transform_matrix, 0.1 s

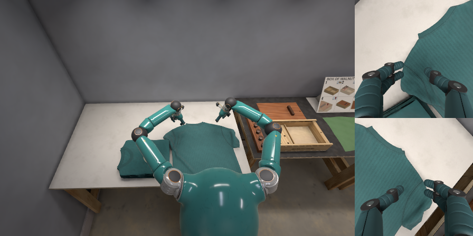R 629 -122 143, 24 8 -97, 67 -73 10, 41, tips 0 -30 145, 12 29 147, -12 29 147. L 605 200 137, 23 -6 -97, -60 -79 -10, 41, tips 0 30 145, 12 -29 147, -12 -29 147. Base. Camera -269 207 1201, 65 0 -76, -1 -100 -1
right matrix: 0.701 0.671 0.242 0.629 0.674 -0.734 0.084 -0.122 0.234 0.104 -0.967 0.143; gripper: 0.041; thumb: 0.000 -0.030 0.145; index: 0.012 0.029 0.147; middle: -0.012 0.029 0.147
left matrix: 0.762 -0.603 0.234 0.605 -0.609 -0.791 -0.057 0.200 0.220 -0.100 -0.970 0.137; gripper: 0.041; thumb: 0.000 0.030 0.145; index: 0.012 -0.029 0.147; middle: -0.012 -0.029 0.147
base: 0.000 0.000 0.000

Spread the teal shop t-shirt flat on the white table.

right matrix: 0.613 0.765 0.197 0.635 0.768 -0.636 0.075 -0.120 0.183 0.106 -0.977 0.122; thumb: 0.000 -0.030 0.146
left matrix: 0.691 -0.699 0.184 0.609 -0.703 -0.709 -0.054 0.202 0.168 -0.092 -0.981 0.116; gripper: 0.042
